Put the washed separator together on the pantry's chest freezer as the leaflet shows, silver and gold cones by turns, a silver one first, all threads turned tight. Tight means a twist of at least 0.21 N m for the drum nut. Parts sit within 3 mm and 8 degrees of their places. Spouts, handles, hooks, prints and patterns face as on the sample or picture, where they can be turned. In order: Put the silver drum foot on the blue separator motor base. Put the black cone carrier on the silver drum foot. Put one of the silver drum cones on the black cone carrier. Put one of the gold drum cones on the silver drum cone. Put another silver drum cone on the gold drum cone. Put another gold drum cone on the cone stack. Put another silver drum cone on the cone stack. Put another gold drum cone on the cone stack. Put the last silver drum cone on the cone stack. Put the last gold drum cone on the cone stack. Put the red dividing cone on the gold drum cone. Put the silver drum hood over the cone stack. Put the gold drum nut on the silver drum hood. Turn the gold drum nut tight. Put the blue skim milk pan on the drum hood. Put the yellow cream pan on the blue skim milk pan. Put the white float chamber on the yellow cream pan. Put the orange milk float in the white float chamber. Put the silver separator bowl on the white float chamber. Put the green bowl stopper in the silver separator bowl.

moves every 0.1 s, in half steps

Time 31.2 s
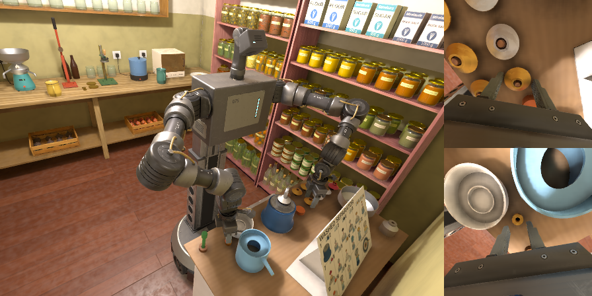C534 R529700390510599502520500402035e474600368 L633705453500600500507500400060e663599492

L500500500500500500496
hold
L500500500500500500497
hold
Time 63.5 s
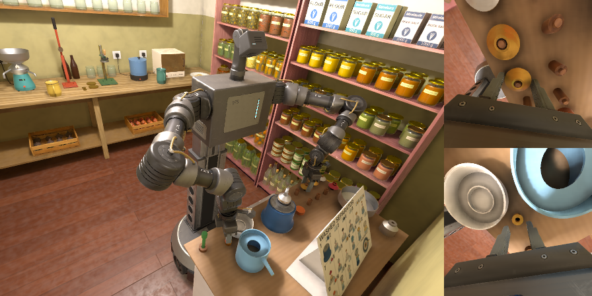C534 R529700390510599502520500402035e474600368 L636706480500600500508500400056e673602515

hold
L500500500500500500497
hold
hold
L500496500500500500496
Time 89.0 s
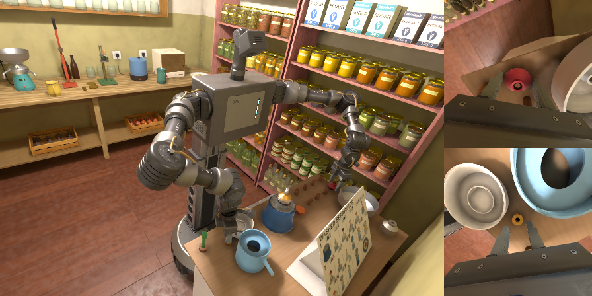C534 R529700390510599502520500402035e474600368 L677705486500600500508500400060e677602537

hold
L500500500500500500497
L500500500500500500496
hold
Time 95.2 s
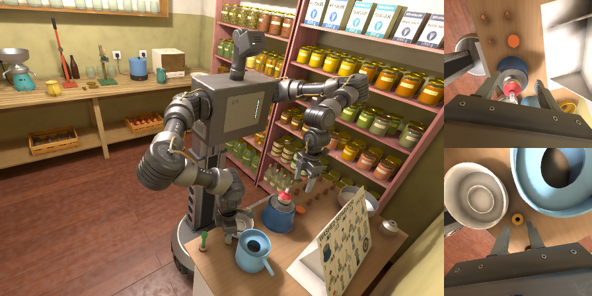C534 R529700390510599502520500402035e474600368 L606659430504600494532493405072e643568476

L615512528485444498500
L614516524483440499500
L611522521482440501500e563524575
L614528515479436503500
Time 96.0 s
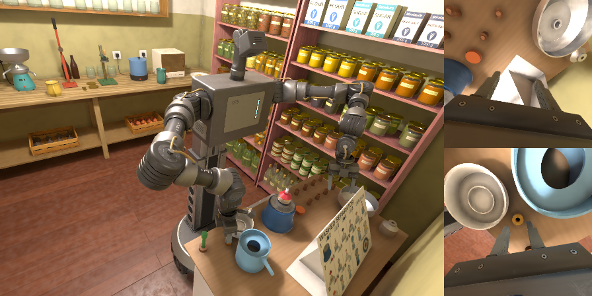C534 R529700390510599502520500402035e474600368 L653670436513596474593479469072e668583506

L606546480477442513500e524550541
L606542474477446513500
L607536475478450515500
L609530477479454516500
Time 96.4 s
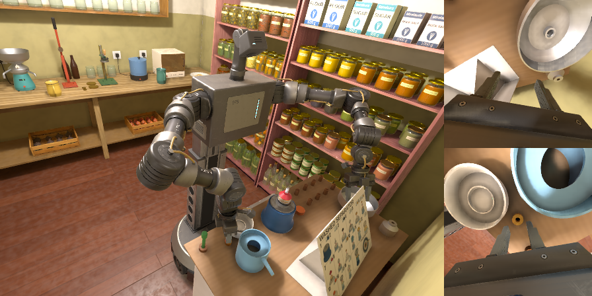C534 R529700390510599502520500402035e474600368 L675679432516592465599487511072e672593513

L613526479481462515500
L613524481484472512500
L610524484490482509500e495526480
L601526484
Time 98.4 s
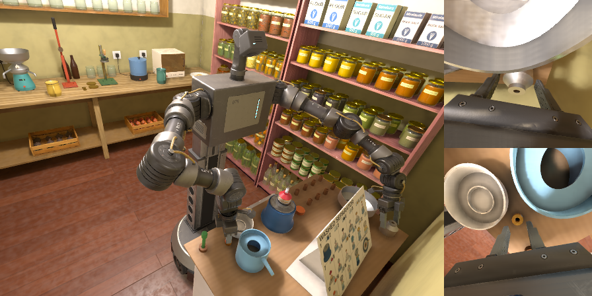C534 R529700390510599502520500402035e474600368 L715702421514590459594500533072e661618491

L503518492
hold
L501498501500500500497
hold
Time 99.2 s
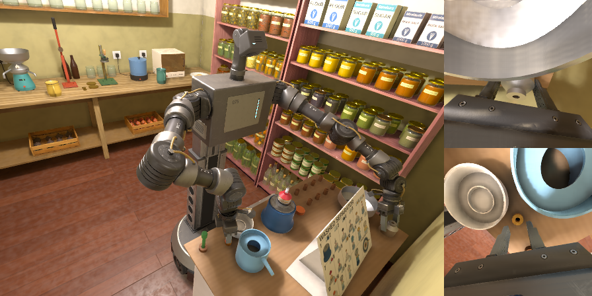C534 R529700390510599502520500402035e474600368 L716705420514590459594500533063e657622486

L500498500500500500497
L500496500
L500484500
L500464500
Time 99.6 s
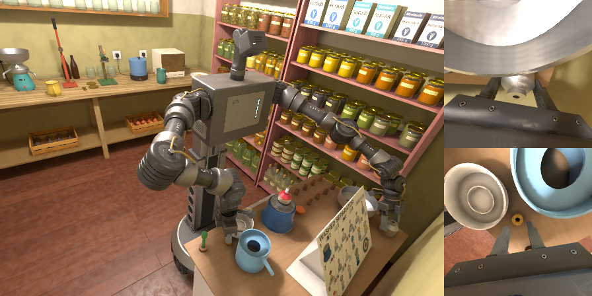C534 R529700390510599502520500402035e474600368 L716703420514590459594500533063e657621486

L493430498
L482404498e547414549
L468390497499500501500e544408555
L454390494e530414548
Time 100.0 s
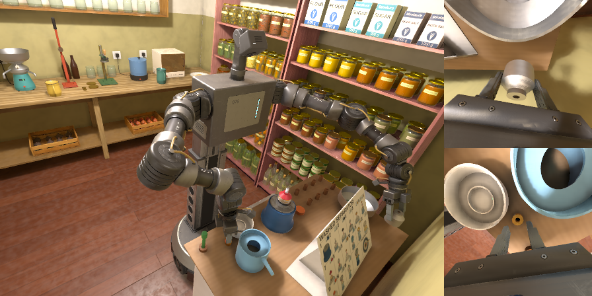C534 R530700390510599502520500402035e474600368 L712684419514590458594500533063e666606496

L443392487
L434400487
L428404487500500503500
L424408488
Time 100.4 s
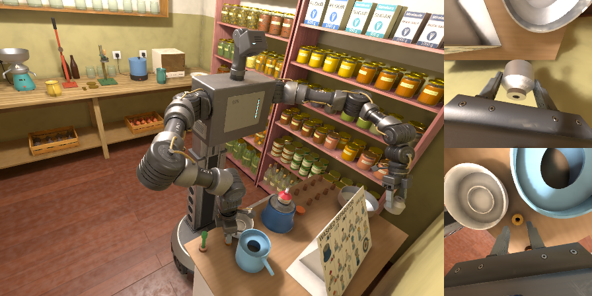C534 R529700390510599502520500402035e474600368 L698663416514590458594501533063e669591503

L418410488500504503500e495442510
L414414489501510501500e491442505
L408422491504518502500e487444501
L403426491504526502500
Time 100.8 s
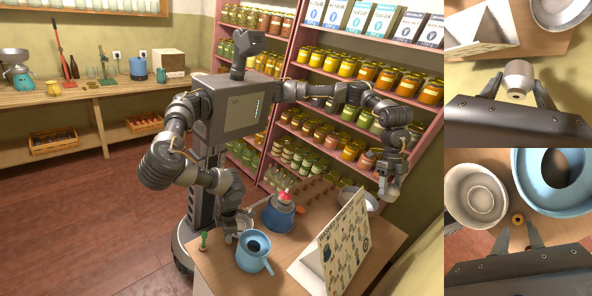C534 R529700390510599502520500402035e474600368 L680646415510590458597501525063e667580505

L395432495504532502500
L391442499504536502500
L386458509504540502500
L382474516503544503500
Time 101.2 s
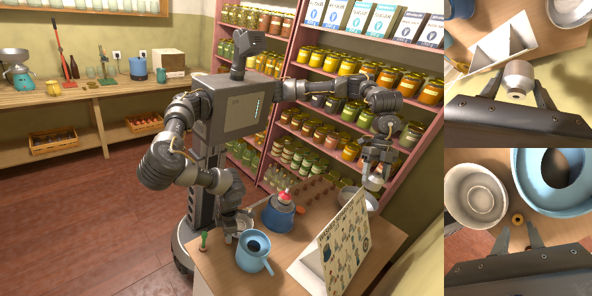C534 R529700390510599502520500402035e474600368 L658635415499591459600501499063e665572505

L380496522501546501500e498490504
L380516525500544503500e501500504
L380528525500542503500
L380532522497542503500
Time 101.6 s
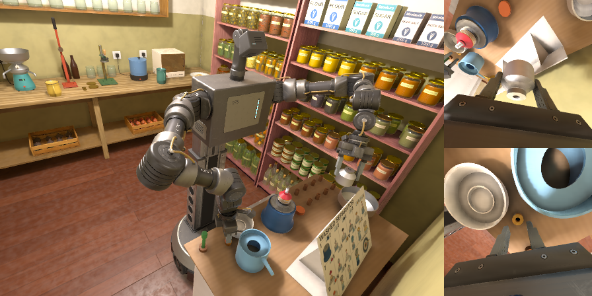C534 R529700391510599502520500402035e474600368 L634638420486591461595501469063e665571505

L378532514497540503500
L379532510497536503500
L379530507497528503500e481512452
L381530508497520500500e472504445
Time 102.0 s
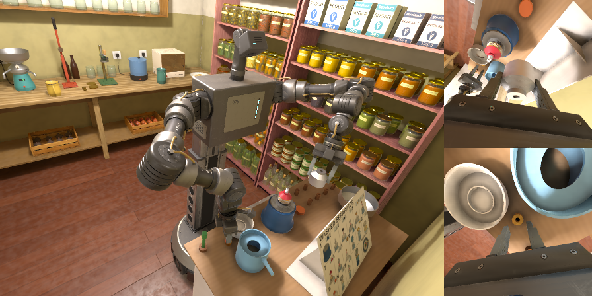C534 R529700390510599502520500402035e474600368 L609644422477590462585500448063e663575498

L386530509
L396528511500504500500
L419520509
L443514506
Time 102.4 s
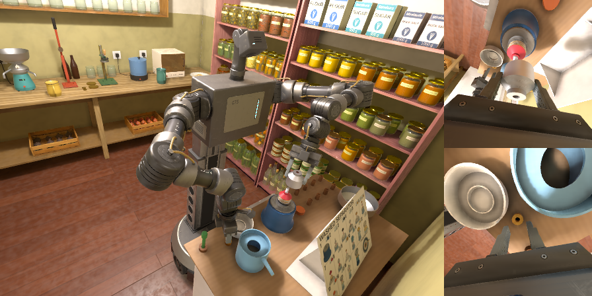C534 R529700390510599502520500402035e474600368 L589649424476590463584500445063e656576486

L471508504
hold
hold
hold
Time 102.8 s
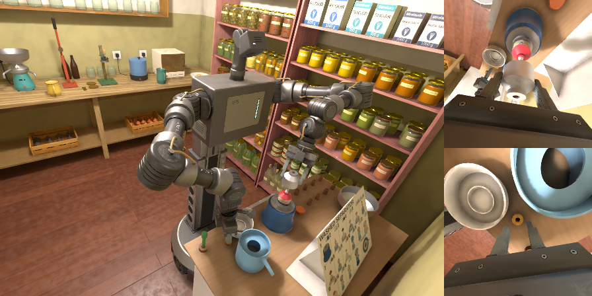C534 R529700390510599502520500402035e474600368 L587650425476590463584500445063e654576484

hold
L499504499
L499512499
L499528499
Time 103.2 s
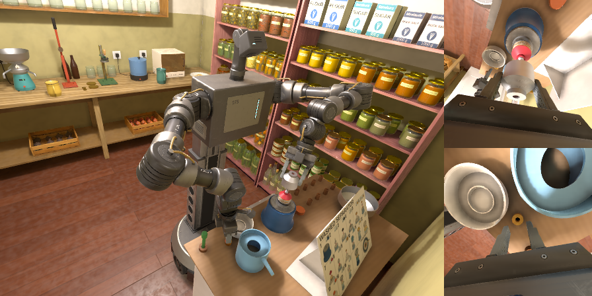C534 R529700390510599502520500402035e474600368 L587652424476590463584500445063e654577483

L500542500
L501556501
L501562501
L500566500e502546490
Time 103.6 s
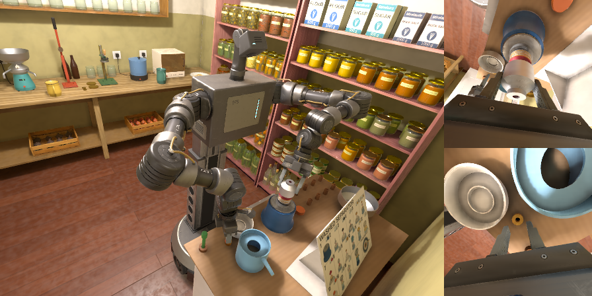C534 R529700390510599502520500402035e474600368 L587664424476590463584500445063e655586481

L500564500
L500554500
L499540501
L499520501
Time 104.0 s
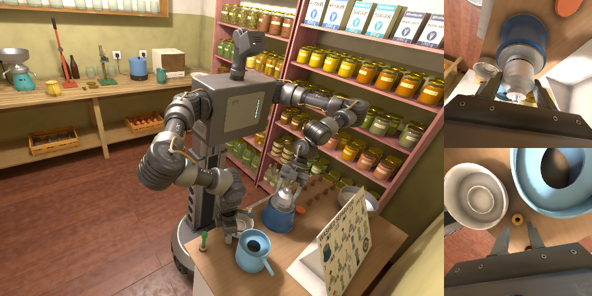C534 R529700390510599502520500402035e474600368 L587674424476590463584500445063e655594480

hold
hold
L501500501500500500509
hold
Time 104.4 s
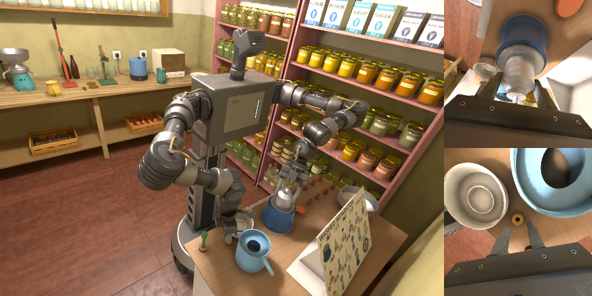C534 R529700390510599502520500402035e474600368 L587674424476590463584500445071e655595480

hold
L500500500
R500510500 L500490500
R503530500 L500470500
R506542500 L500444500
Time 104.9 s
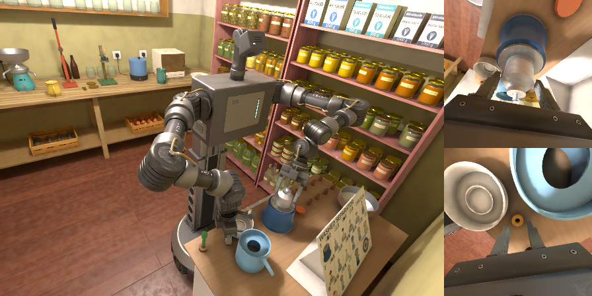C534 R530703390510599502520500402035e475602368 L587672424476590463584500445072e655593480

R506542500 L499420499
R503530500499498499495 L511416506503500497495e499426517
L530430518504502496500e511436533
R500502500500500500495 L555462537507506493495e525460548
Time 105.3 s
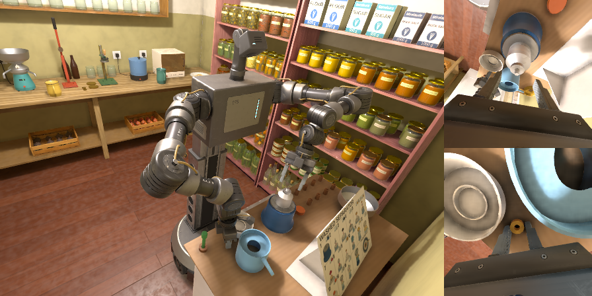C534 R530709390510599502520500402030e476607368 L590656426477591464583500445067e655580484

R501498501500500500495 L578496551510508491500e533480557
R503498503500500500495 L592522557513510488495
L594534556515510487500
R500500500500500500495 L589540554516512485500
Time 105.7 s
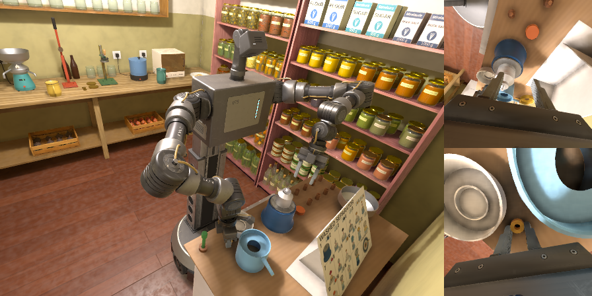C534 R531709391510599502520500402026e476607368 L607658437482595473580498439057e663578496

R499500499 L588544555516512485500
L588546555516512485500
L586548557516512485500e517508533
L588550555516512485500e513512526
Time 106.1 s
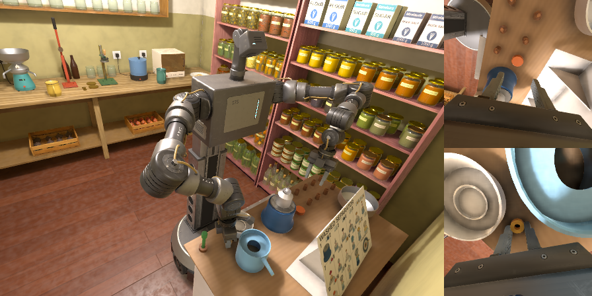C534 R530709390510599502520500402026e476607368 L626668448490599486573498432057e668582504

L587550554516510485500e516514529
L582548552515510489500
L577546549513508491500
L566538540510506493500
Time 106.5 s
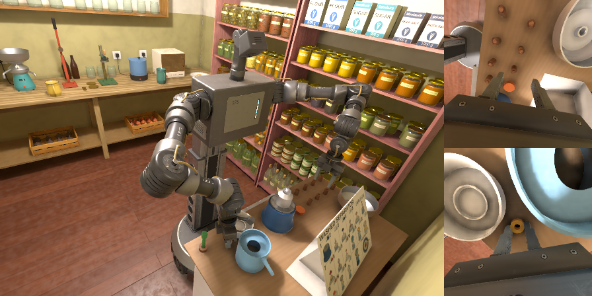C534 R530709390510599502520500402026e476607368 L643678459497600497568499427057e671586511

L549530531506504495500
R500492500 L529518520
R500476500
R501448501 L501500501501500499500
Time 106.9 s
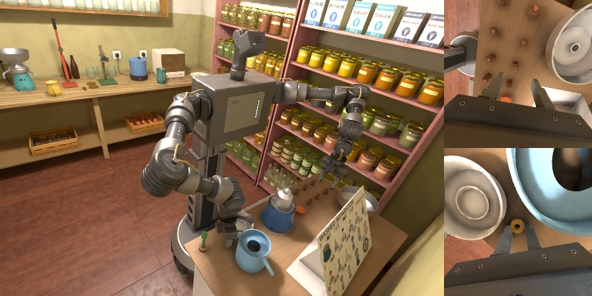C534 R531707390510599502520500402026e476605368 L650682463499600499567500426057e672588514

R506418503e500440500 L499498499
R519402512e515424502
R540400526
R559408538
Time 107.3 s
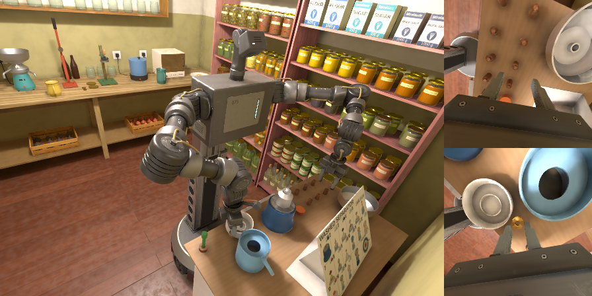C534 R534689393511599502520500402023e479592368 L650682463500600500567500426057e672588513

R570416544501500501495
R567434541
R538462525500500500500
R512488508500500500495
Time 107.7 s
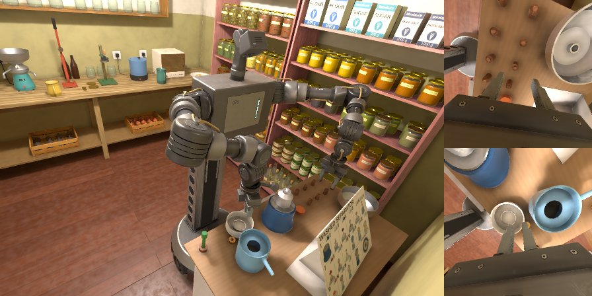C534 R547675401510599502520500402018e492582371 L650682463500600500567500426057e672588514

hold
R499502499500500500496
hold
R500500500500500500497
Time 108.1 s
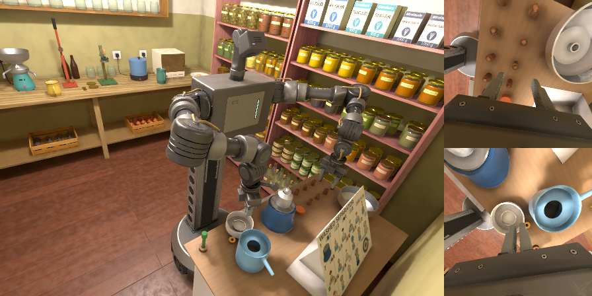C534 R547675400510599502520500402008e492582371 L650682463500600500567500426057e672588514

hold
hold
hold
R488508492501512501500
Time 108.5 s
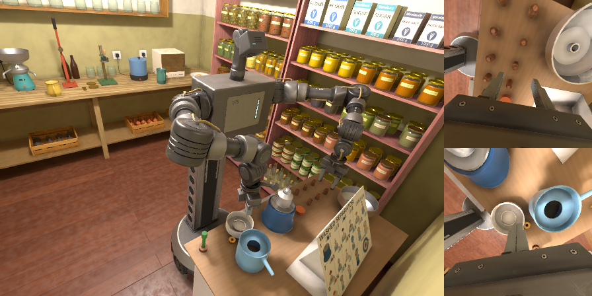C534 R547675400510599502520500402000e492582371 L650682463500600500567500426057e672588514

R475518485501528504500
R464532478501548507500
R460540477502562509500
R460550477504572510500
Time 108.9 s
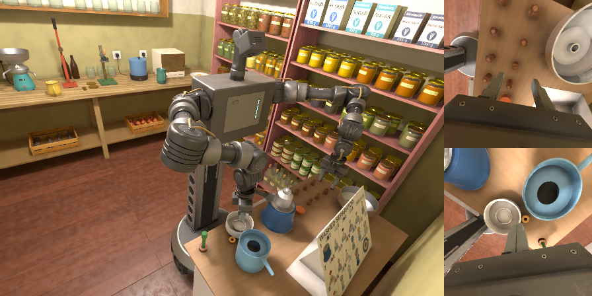C534 R540681397506600501489502401000e488586370 L650682463500600500567500426057e672588514

R468558480501572510500
R475566485500558508500e504544496
R485568489500542506500e509542498
R492562494500522503500
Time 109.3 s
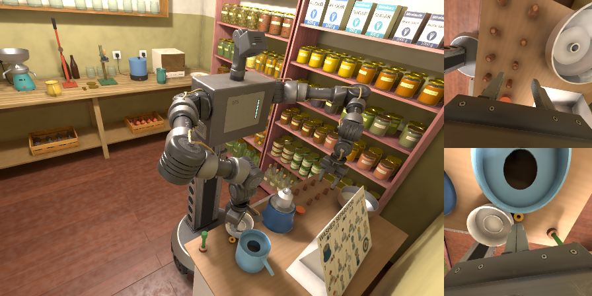C534 R535694393500600500449501414000e488595369 L650682463500600500567500426057e672588514

R496554496
R499544499
R500536500500500500518
R501520501
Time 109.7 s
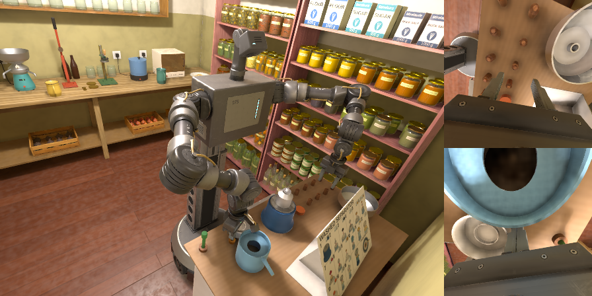C534 R535704392500600500447500415001e489602369 L650682463500600500567500426057e672588514

hold
hold
R500498500499500499518
hold
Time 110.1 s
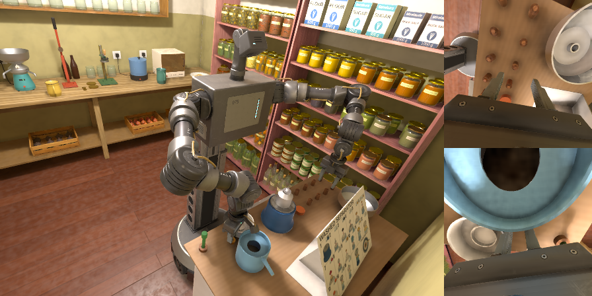C534 R535705393500600500446500416032e489603369 L650682463500600500567500426057e672588514

R500500500500500500500
hold
R500500500500500500518
hold
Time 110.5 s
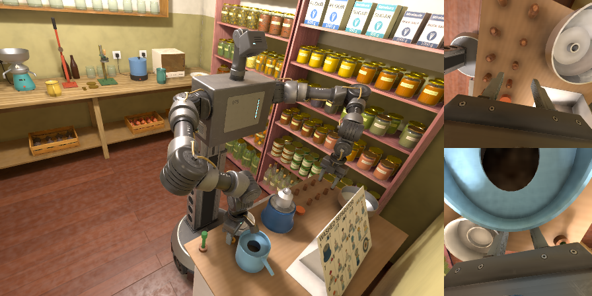C534 R535705393500600500446500416050e489603369 L650682463500600500567500426057e672588514

hold
hold
R500500500500500500515
hold
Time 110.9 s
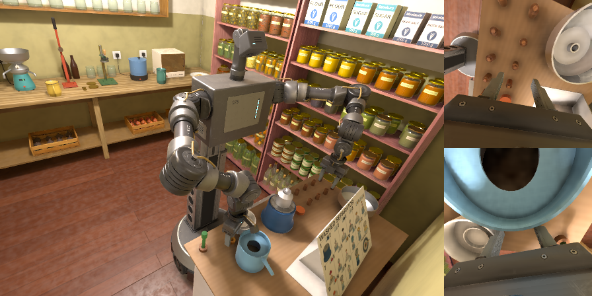C534 R535705393500600500446500416068e489603369 L650682463500600500567500426057e672588514

hold
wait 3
R500500500500502500495
R500498500500508500500
R500498500500516500500
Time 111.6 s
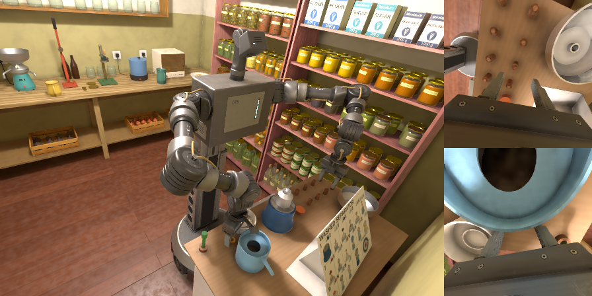C534 R535705393500600500443500418064e489603369 L650682463500600500567500426057e672588514

R501496501500528500495
R501496501500536500500
R501496501500540500495
R500496500500540500500
